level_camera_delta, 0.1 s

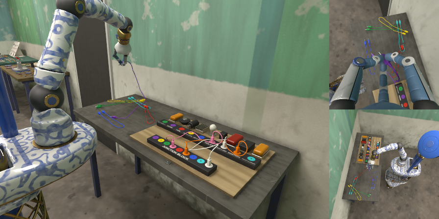R -250 195 1253, -22 81 54, 97 22 7, 6, tips 0 -9 144, 11 4 145, -12 4 145. Base. Camera 558, 0 37 93, 100 -1 0

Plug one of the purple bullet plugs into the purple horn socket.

R520454479504489488494t500502499i484497491m517497491 B500500500
